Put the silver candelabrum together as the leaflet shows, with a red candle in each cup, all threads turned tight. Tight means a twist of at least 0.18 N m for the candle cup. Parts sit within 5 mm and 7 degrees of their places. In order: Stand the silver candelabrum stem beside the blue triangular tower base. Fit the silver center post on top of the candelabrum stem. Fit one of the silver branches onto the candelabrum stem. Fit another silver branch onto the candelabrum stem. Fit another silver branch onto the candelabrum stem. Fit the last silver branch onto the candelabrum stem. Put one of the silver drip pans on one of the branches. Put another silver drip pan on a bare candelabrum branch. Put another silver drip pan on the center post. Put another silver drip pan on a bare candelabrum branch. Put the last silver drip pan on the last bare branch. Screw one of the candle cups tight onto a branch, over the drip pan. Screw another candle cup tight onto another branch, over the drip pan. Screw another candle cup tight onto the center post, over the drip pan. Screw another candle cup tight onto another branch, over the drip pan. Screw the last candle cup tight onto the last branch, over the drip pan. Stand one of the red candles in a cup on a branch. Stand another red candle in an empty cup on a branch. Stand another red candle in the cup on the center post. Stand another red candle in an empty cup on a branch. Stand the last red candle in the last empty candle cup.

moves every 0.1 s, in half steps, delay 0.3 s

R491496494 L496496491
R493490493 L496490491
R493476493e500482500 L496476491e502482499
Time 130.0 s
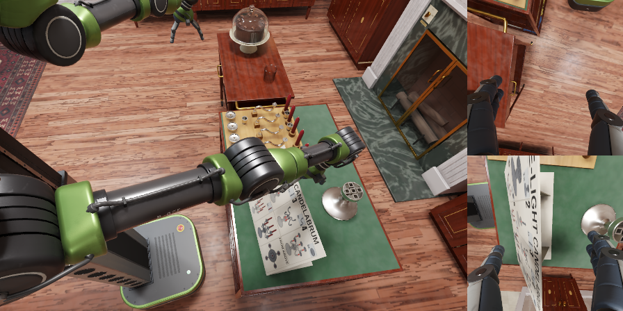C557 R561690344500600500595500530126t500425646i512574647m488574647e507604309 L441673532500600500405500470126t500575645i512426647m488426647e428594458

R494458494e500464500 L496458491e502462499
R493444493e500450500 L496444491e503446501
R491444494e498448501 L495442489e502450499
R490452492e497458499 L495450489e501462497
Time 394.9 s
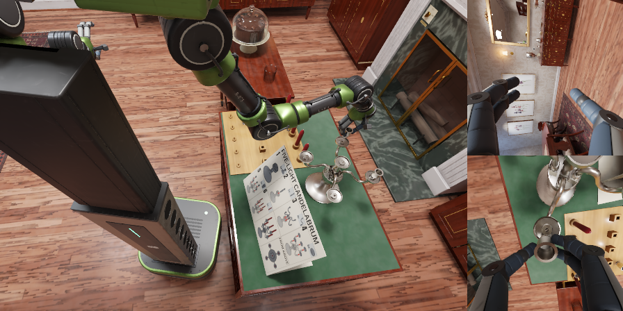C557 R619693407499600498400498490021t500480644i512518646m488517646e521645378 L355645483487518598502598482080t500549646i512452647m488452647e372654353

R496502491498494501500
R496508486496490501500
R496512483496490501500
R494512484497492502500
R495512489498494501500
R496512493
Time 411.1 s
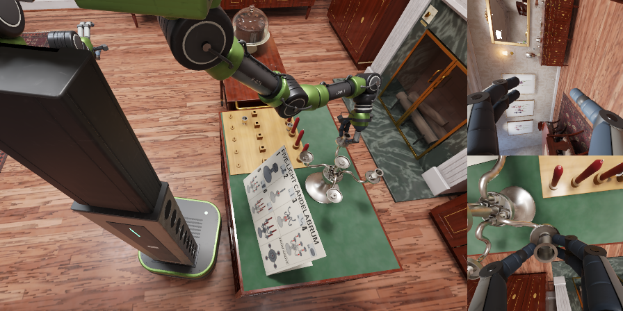C557 R619699404498600498468501595024t500478644i512519646m488519646e535633387 L355645483487518597502598482080t500549646i512452647m488452647e372654353

R499496498500388500500t500506499i500494498m500493498
R499496498501440497500t500516494i500487495m500486495
R499496498501506497500t500520492i500484495m500483494
R498498497501568497500t500515494i500489496m500487495
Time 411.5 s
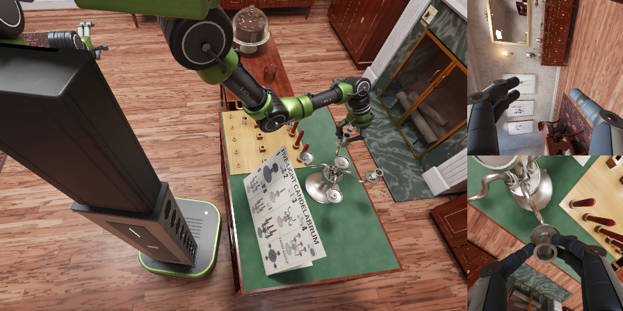C557 R619699404497600497411499545023t500478644i512518646m488519646e524642381 L355645483487518597502598482080t500549646i512452647m488452647e372654353

R498498497499610496500t500514495i500490497m500487496
R498496497498632494500t500515494i500489496m500486495
R498496497497640495500t500517494i500487496m500485495
R497496495497644495500t500518493i500486495m500484494
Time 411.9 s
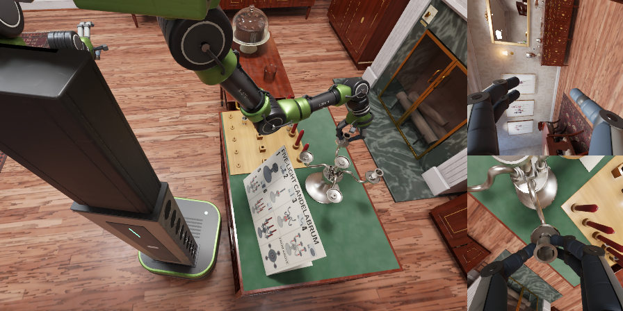C557 R619699404498600497422500563020t500480643i512517645m488517646e526640383 L355645483487518598502598482080t500549646i512452647m488452647e372654354

R497496495497644495500
R497496495495644496500t500517494i500487496m500485495
R496494493496620498500t500516494i500488496m500486495
R494494492496576501500t500515495
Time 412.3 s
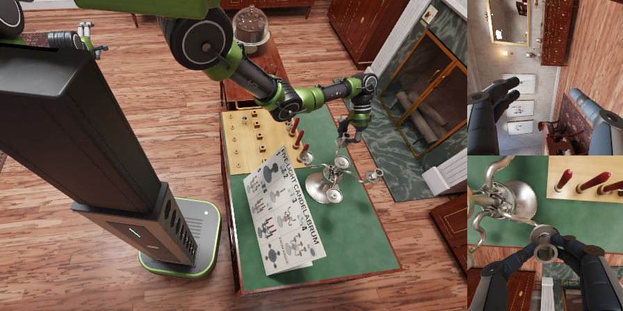C557 R618699404499600498491502600020t500480643i512516645m488517646e539629389 L355645483487518598502598482080t500549646i512452647m488452647e372654353

Rt500514495i500489496m500487495
R494496494
Rt500513496i500490497
R494496494500502500500m500488496
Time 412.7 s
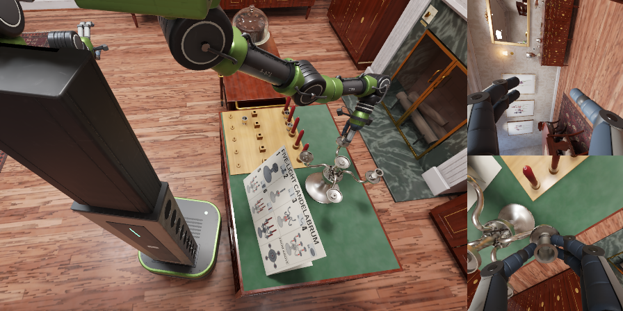C557 R619699404499600497542503591020t500480644i512517646m488517646e550617391 L355645483487518598502598482080t500549646i512452647m488452647e372654353

Rt500512496
Ri500491497
Rt500510496i500492497m500489496
Rt500508497i500494498m500492497
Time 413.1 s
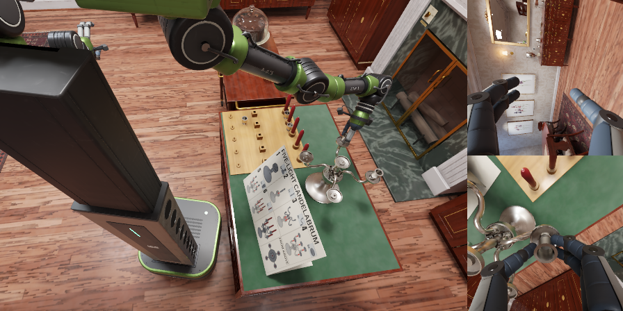C557 R618699404499600497543503590020t500480644i512517646m488518646e550616391 L355645483487518597502598482080t500549646i512452647m488452647e372654353

R495500496501490502500t500503499i500498499m500497499
R496500498501476502500t500499500i500501500m500501500
R498500497501438502500t500498500i500501500m500501500
R499498498501402502500
R497498499501374504500
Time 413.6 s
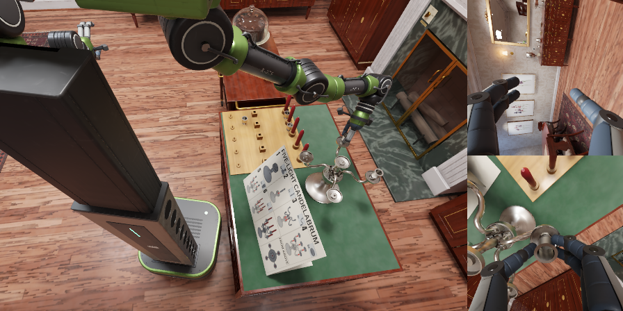C557 R618699403499600497541503591022t500480644i512518646m488519646e549618390 L355645483487518597502598482080t500549646i512452647m488452647e372654353

R496496498499364503500
R498496497499360503500
R498496497499358503500t500501500
R497496499501358502500
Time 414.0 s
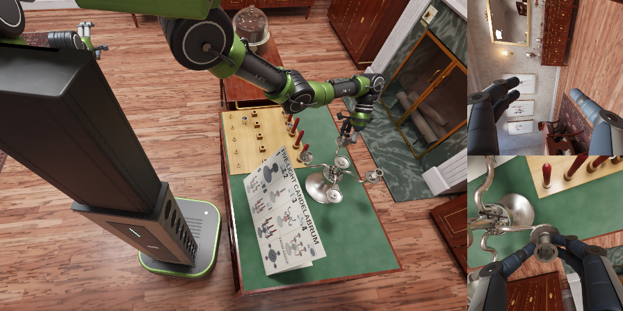C557 R619699404498600498488502599025t500478644i512520646m488520647e537631388 L355645483487518597502598482080t500549646i512452647m488452647e372654353

R499496498501366502500t500497501i500501500
Rt500507498i500493498m500492497
R501496497501470497500t500518493i500485495m500484494
R499498498499540496500t500525489i500480492m500480492
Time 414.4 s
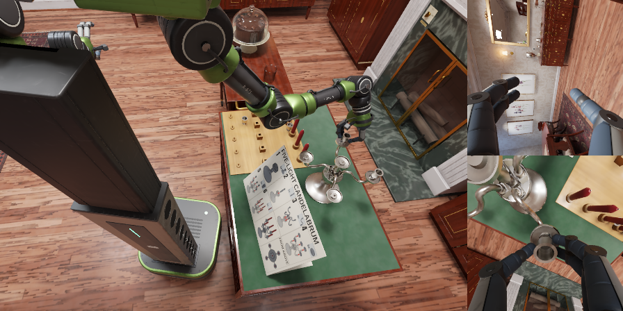C557 R619699404497600497420499560026t500477644i512519646m488520646e525642382 L355645483487518597502598482080t500549646i512452647m488452647e372654353

R496498498499592496500t500522490i500482493
R496498498499624496500t500521491
R498496497497638495500t500520492i500484494m500482493
R498496494497642495500t500519493m500483494
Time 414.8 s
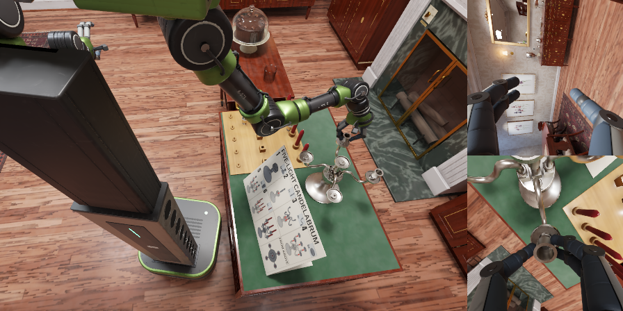C557 R619699404498600497413500549020t500480643i512516645m488517645e525641382 L355645483487518598502598482080t500549646i512452647m488452647e372654354

R497496495497644495500i500485494
R497496495495644496500t500518493m500484494
R496496493495634496500t500513495i500489496m500488495
R494494492t500505499i500496499m500496499
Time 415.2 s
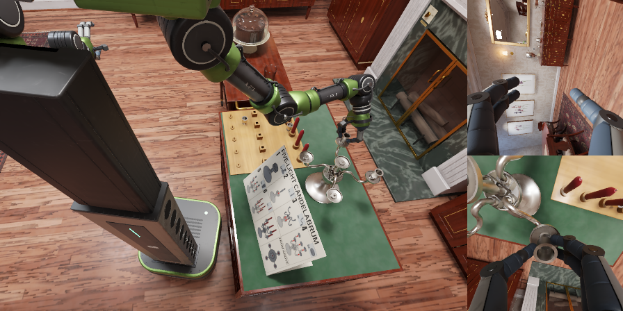C557 R618699404499600498471501596020t500480643i512516645m488517646e537631388 L355645483487518598502598482080t500549646i512452647m488452647e372654353

R494494492498530501500t500499500i500501500m500501500
R497496495499462503500
R498498497501410504500
R496498498501378504500
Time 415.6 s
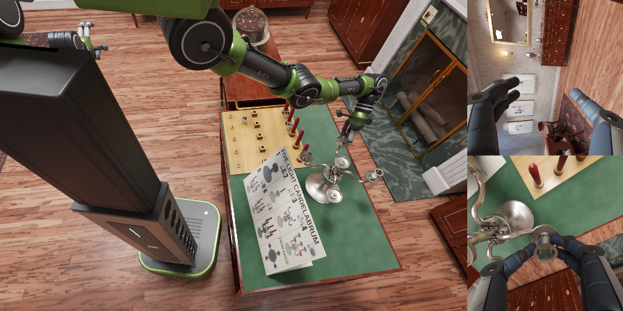C557 R619699404500600497535503594021t500480644i512517646m488518646e548619390 L355645483487518598502598482080t500549646i512452647m488452647e372654353

R496498498501364504500
R496496498499360503500i500497500m500499500
R498496497499358503500t500502500
R499496498501358502500i500497499
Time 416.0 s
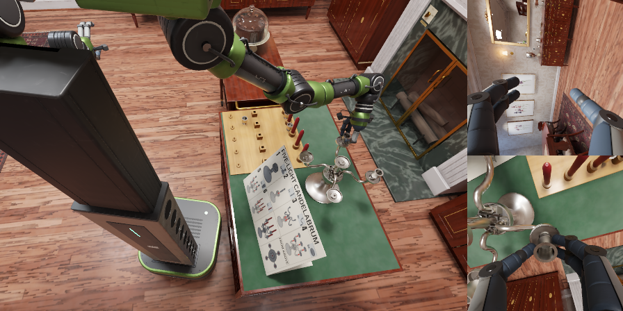C557 R619699404498600498488502599024t500478644i512519646m488519646e537631388 L355645483487518597502598482080t500549646i512452647m488452647e372654353

R499496498501366502500t500501500i500497499m500498499
Rt500511497i500490497m500490497
R499496498501470497500t500520492i500484494m500483494
R499498498501540497500t500522490i500482493m500482493
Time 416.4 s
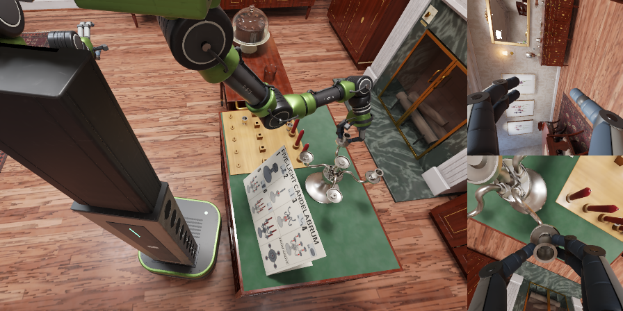C557 R619699404497600497420500560024t500478644i512518646m488519646e525641382 L355645483487518597502598482080t500549646i512452647m488452647e372654353

R499498498499592496500t500521491
R498498497498624494500t500518493i500484494m500484494
R498496497498636494500t500517494i500485495
R497496495497642495500t500516494m500485495
